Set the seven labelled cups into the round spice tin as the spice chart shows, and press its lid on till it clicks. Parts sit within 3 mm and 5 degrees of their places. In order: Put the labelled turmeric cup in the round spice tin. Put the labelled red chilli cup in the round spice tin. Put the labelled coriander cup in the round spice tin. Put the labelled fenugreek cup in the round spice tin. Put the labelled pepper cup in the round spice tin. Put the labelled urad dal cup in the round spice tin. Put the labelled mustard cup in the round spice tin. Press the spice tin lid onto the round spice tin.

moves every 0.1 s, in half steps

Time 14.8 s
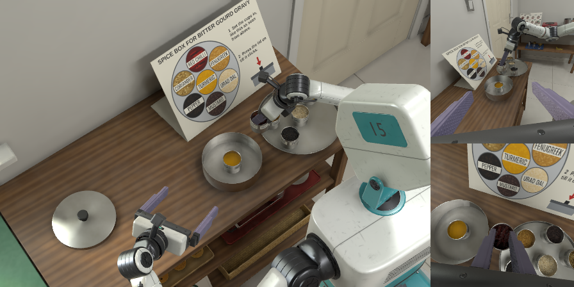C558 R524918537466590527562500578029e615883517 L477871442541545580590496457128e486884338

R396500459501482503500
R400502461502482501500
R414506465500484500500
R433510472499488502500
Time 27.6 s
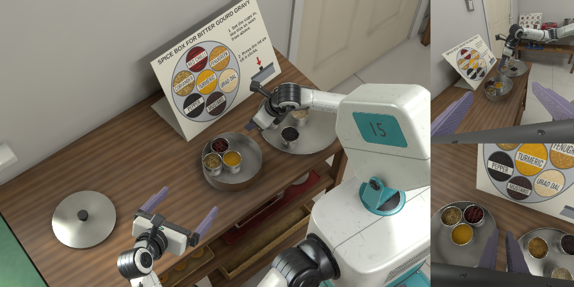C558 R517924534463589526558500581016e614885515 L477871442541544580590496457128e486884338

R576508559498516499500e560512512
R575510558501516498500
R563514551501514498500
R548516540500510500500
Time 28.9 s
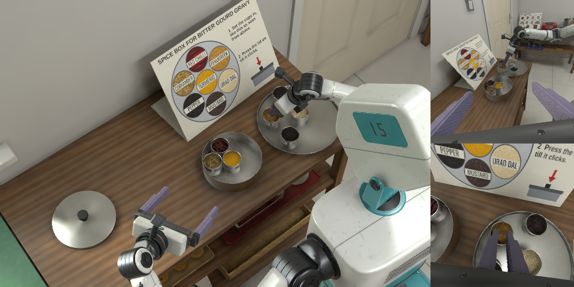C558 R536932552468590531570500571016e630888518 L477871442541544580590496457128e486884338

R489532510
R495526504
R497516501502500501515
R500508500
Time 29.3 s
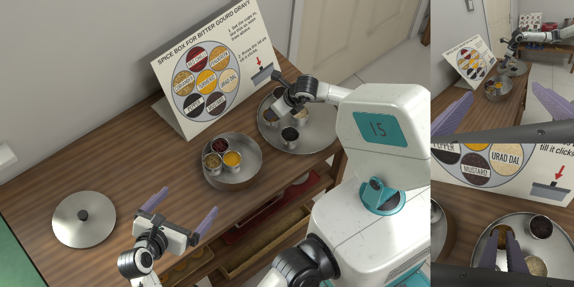C558 R535937553469590531570500571016e628889517 L477871442541544580590496457128e486884338

hold
hold
hold
hold
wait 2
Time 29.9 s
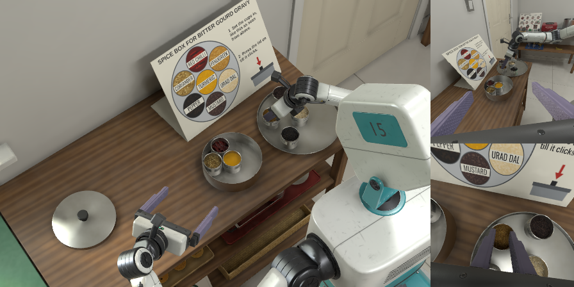C558 R535937553468590531570500571029e628890516 L477871442541544580590496457128e486884338

R500490500
R498478499500498500500
R493460496500494500500
R488446488500492500500
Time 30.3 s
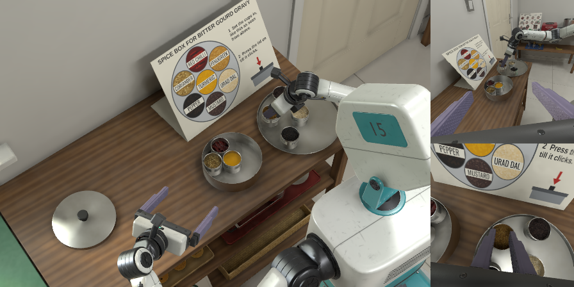C558 R534931553468590530568500573029e628888517 L477871442541544580590496457128e486884338

R473432475500488500500
R461432460500486500500
R450448447500486500500
R441468439500486500500
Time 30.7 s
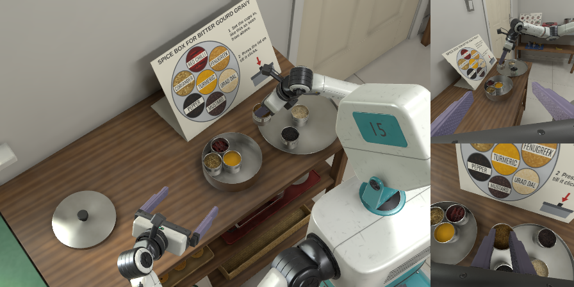C558 R526920545465590527562500579029e621882519 L477871442541544580590496457128e486884338

R435488433500488500500
R433500432500488500500
R443508443500488500500
R457510456500490500500
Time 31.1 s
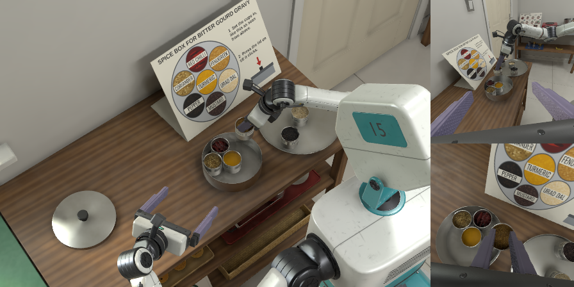C558 R512919530463590523553500585029e609881515 L477871442541544580590496457128e486884338

R472514469500494500500
R482514483500496500500
R493510491
hold
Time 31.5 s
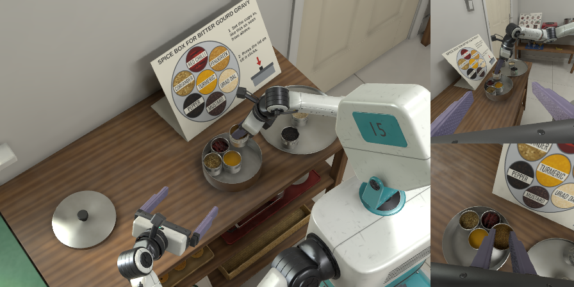C558 R508922527463590522551500586029e606882513 L477871442541544580590496457128e486884338

hold
hold
R500506500
R500512500e506514494
R502522501
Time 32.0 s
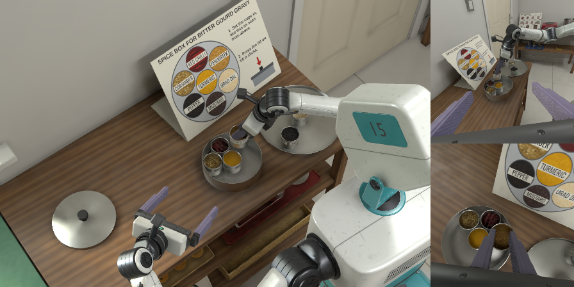C558 R508923527462590522551500586029e606883513 L477871442541544580590496457128e486884338

R500530500
R500538500
R500542500501500503500
R502540501
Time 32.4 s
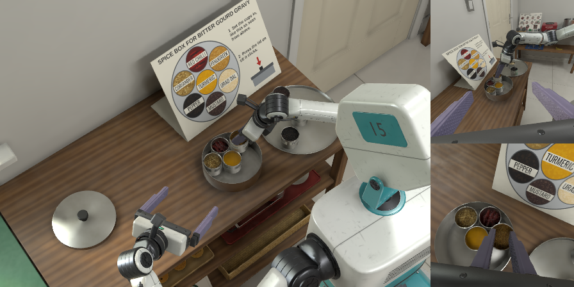C558 R508931527462590522551500586029e607887511 L477871442541544580590496457128e486884338

R500534500500500500500
R500524500
R501514498
hold
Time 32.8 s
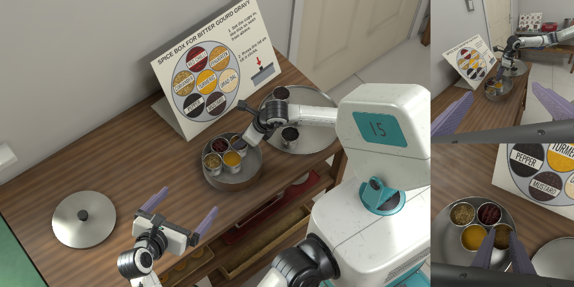C558 R508937527462590522551500586029e608889510 L477871442541544580590496457128e486884338

R500500500
R499500502500500500495
hold
hold
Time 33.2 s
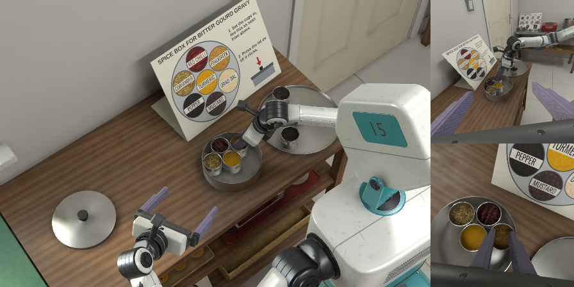C558 R508937527462590522551500586024e608889510 L477871442541544580590496457128e486884338

hold
hold
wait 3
R500488500500500500492
R503474499
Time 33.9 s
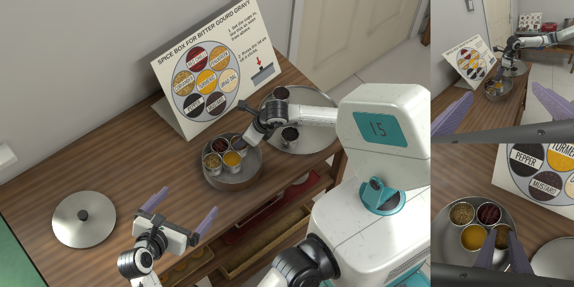C558 R508936527462590522551500586024e608888510 L477871442541544580590496457128e486884338

R515462502500504500500
R531458502500508500500
R557462506500510500500
R580472510498512499500
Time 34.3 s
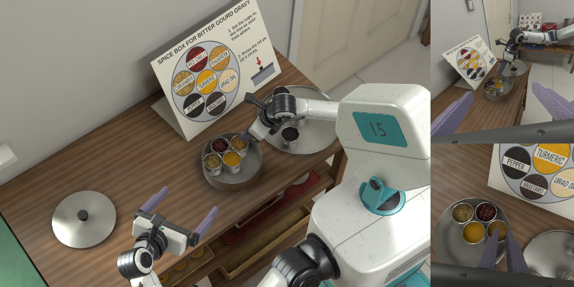C558 R515927527463590525555500583016e613887514 L477871442541544580590496457128e486884338

R592486513498512499500
R595498512499512497500
R598506511499512497500
R594510509498512499500
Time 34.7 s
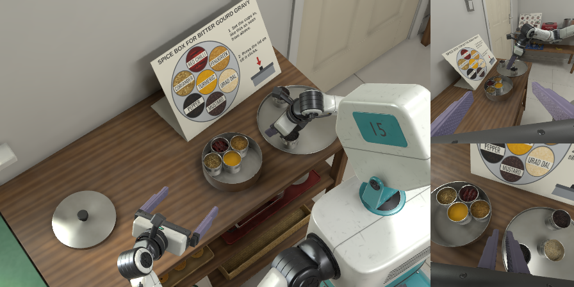C558 R536926530465590528562500578016e630889517 L477871442541544580590496457128e486884338

R583510509498512499500
R565512508499510497500e552510494
R543512507499506497500
R526514504
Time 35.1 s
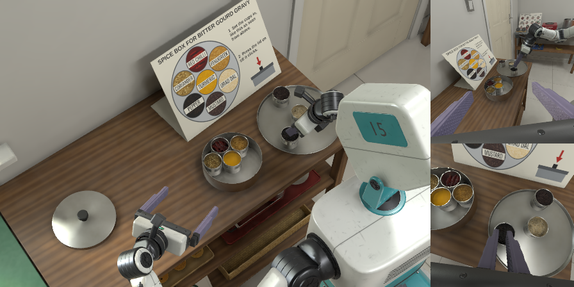C558 R550928532468590529568500574016e643891516 L477871442541544580590496457128e486884338

R512508500498502499500
R503502499
hold
hold
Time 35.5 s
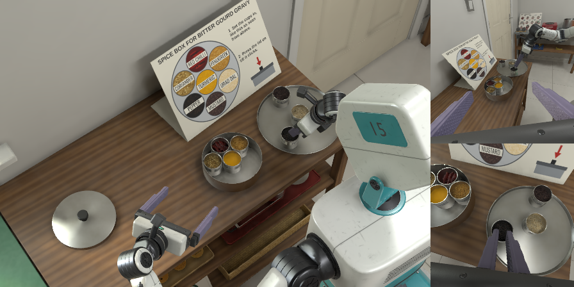C558 R552929532468590529568500573016e644891516 L477871442541544580590496457128e486884338

R493514508
R485526514
R485534514
R488534512
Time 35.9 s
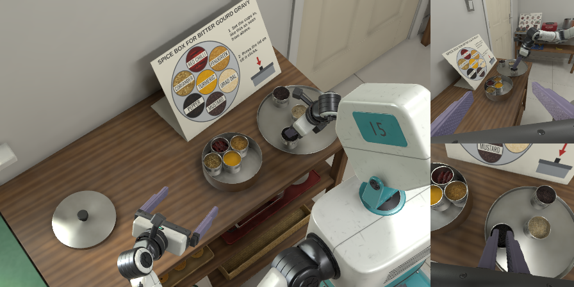C558 R549934534469590529568500573016e643892515 L477871442541544580590496457128e486884338

R496526507
R499516502502500501515
hold
R500502500
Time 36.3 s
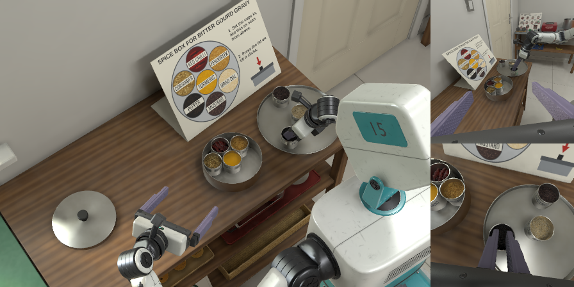C558 R549938535468590530568500573016e643894514 L477871442541544580590496457128e486884338

hold
hold
hold
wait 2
R498488499500498500500
